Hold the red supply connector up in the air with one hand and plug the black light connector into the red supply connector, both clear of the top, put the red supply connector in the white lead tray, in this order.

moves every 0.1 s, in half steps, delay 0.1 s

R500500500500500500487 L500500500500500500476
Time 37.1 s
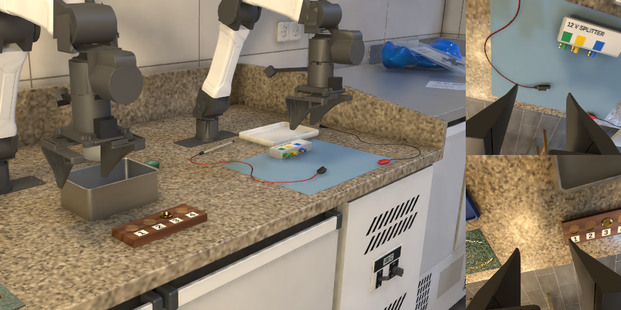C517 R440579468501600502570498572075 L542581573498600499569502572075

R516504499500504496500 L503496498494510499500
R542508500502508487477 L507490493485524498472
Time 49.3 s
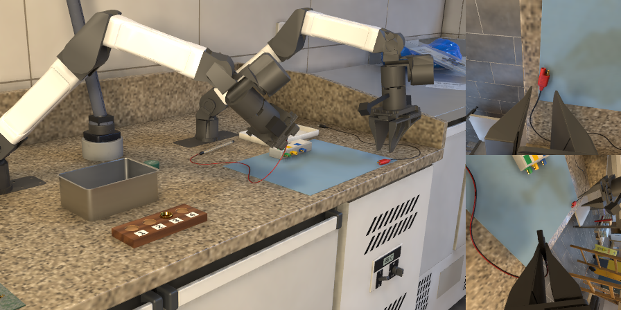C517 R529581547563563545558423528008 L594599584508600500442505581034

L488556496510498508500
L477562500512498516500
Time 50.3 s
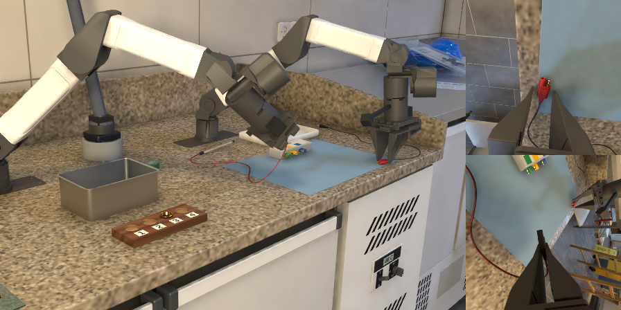C517 R529581547563563545558423528008 L594605582504600502442501581019

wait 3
R517498497493508493500 L503494489498496497500
R527468495488512481500 L507468477489494493500
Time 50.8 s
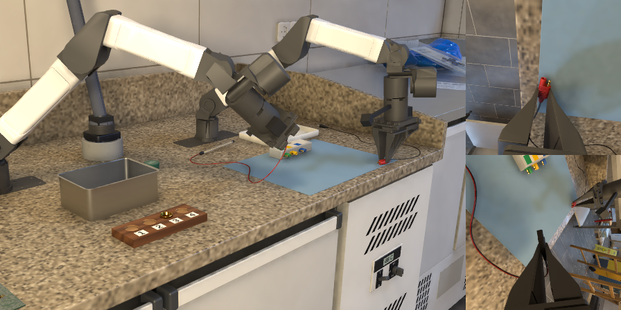C517 R529581547563564545558423528008 L594605582505600502442501581016

R539458499480514472500 L490452473485490498500
R548452505474516466500 L473436472483484503500
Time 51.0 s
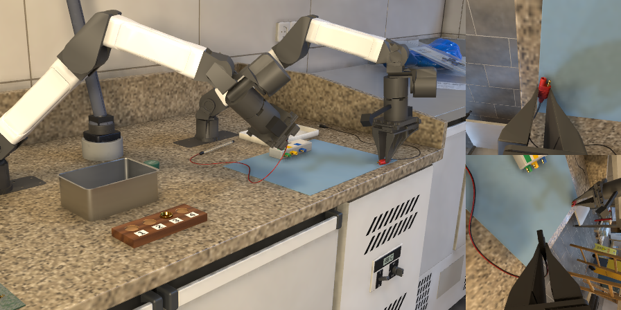C517 R531581547565563543557423528008 L594605582505600502441501581016

R553446514470516462500 L456420464477476509500
R559440520468518459500 L440408460473470514500
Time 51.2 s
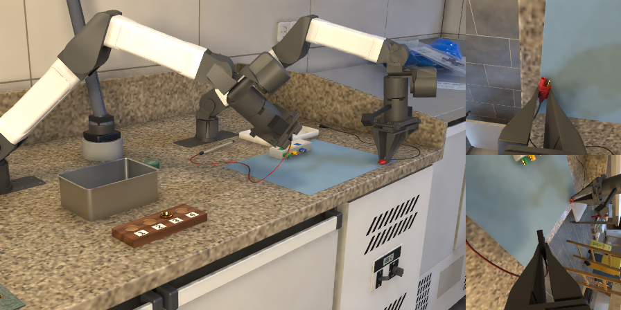C517 R533581547568562538554422531008 L594603580505600499439504579016

R568452522466518457500 L430406452468464517500
R572468521465520458500 L423412444465458519500
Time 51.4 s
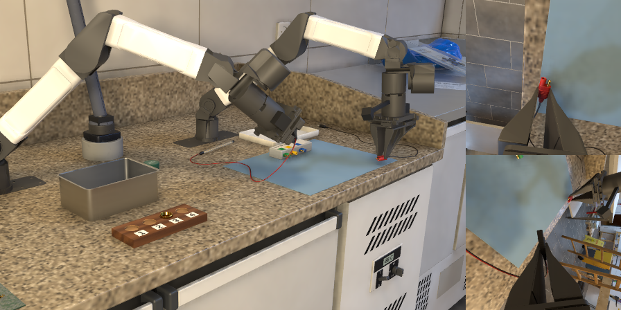C517 R536580549572561534551421533008 L592599579504600496435506576016

R574472520465520458500 L415422442465456527500
R571474520466520460500 L406428443465452531500
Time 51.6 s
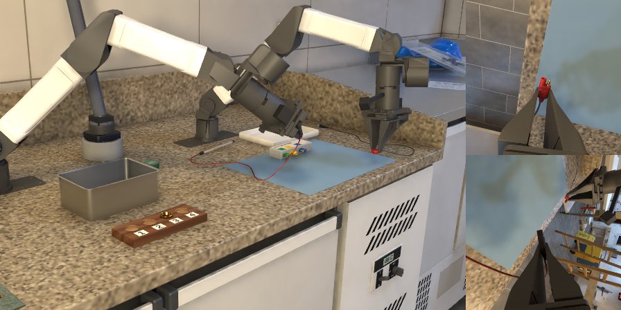C517 R539579552577557527547420537008 L587594577501599490429508570016

R565478521468518463500 L404432447467452534500
R559484520471516469500 L398434453468452536500
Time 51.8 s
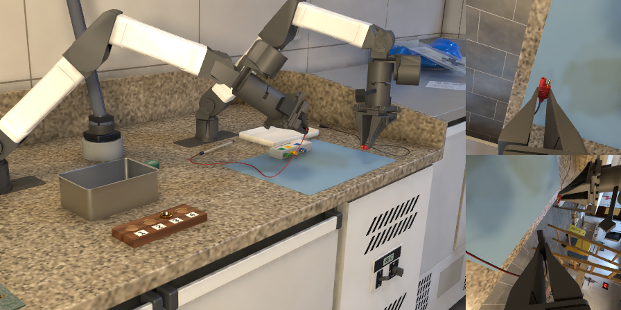C517 R544576555584551519540419542008 L579590574493598482421506561016

R553492517476512473500 L399440459471454537500
R544500515480510479500 L399446466474456535500
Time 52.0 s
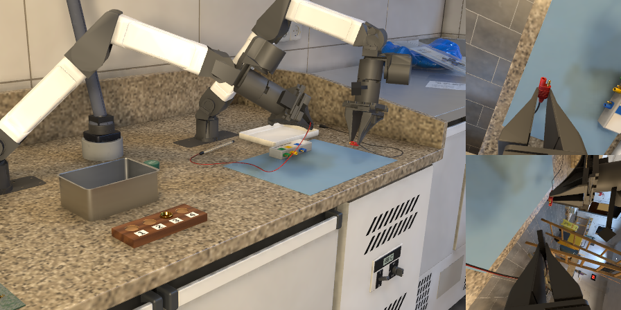C517 R546575556586548515537419545008 L573588572488597477416502554016

R536504508 L408456472480462532500
R530504503488506489500 L418462478483468525500
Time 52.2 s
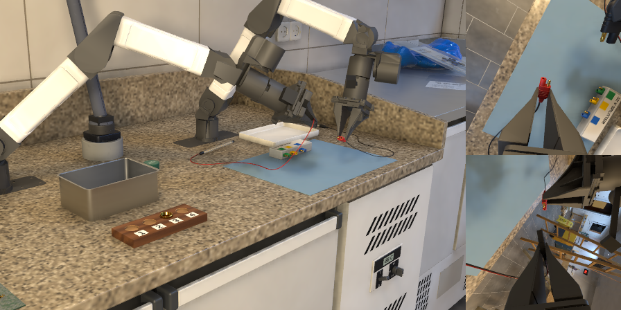C517 R548574558589544511534419548008 L563585571480593471410494544016

R525504499492504491500 L439468481486476518500
L457474484487482513500
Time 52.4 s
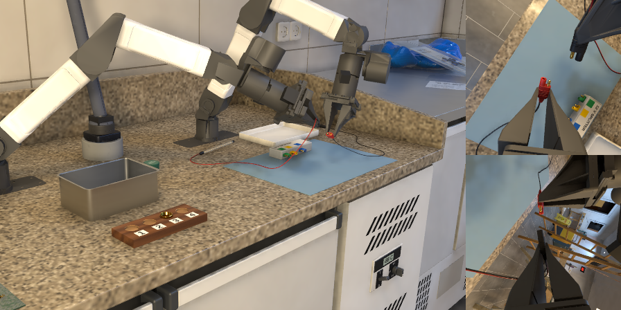C517 R549574559590543510534419549008 L558584571476592468409489539016

R519504500
L491480485
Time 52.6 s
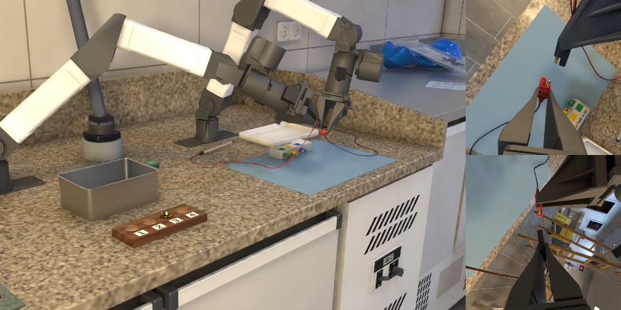C517 R550574559590543509533420549008 L553583571473590466408485535016

hold
hold
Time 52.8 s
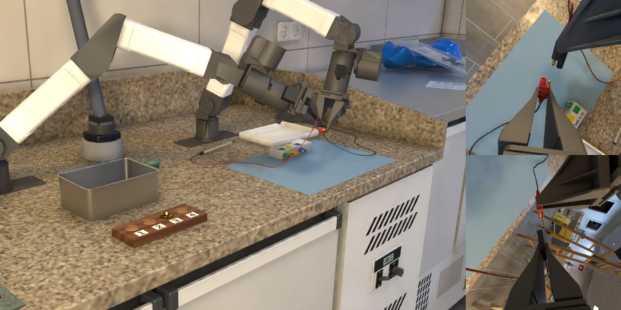C517 R550574559590543509533420549008 L552583570472589465407484534016

hold
R517492497495502491500 L492482479490500499500
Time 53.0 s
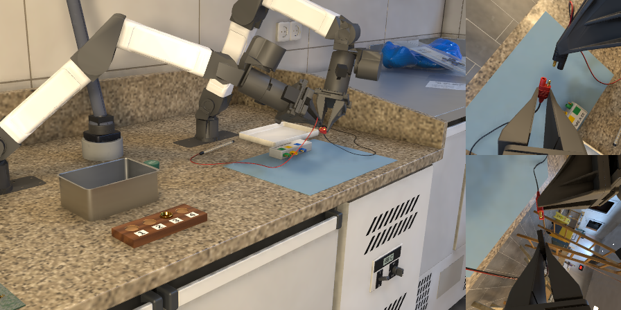C517 R550574559590543509533420549008 L552583570472589464407484533016

R515478493493504488500 L487480471486504504500
R515474491492504486500 L483480468484504505500
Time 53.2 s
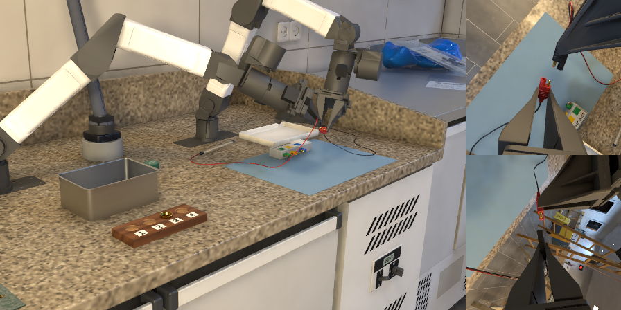C517 R550574558590542509533420550008 L552583570472589464407484533016

R516474492 L483480468484504505500
R515476493
